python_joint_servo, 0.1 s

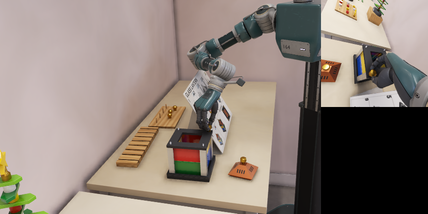R joints 53 42 -74 119 27 -79 68, 496 -51 160, 1 1 -100, 99 12 1, 14, tips 7 33 123, 25 61 124, 8 64 125, -10 43 56, -22 42 51. Torso joints 817. Base. Camera 1222 892 714, -45 -82 -36, -85 51 -9
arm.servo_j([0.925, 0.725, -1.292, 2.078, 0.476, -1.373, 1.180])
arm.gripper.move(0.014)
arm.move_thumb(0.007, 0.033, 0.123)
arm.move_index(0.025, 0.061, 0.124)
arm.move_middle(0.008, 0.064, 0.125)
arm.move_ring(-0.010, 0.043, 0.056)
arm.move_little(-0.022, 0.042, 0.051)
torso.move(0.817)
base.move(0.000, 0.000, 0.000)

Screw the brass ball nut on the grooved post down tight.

arm.servo_j([0.924, 0.722, -1.290, 2.077, 0.479, -1.381, 1.188])
arm.gripper.move(0.013)
arm.move_thumb(0.006, 0.033, 0.123)
arm.move_middle(0.008, 0.064, 0.126)
arm.move_ring(-0.010, 0.043, 0.055)
arm.move_little(-0.021, 0.041, 0.052)
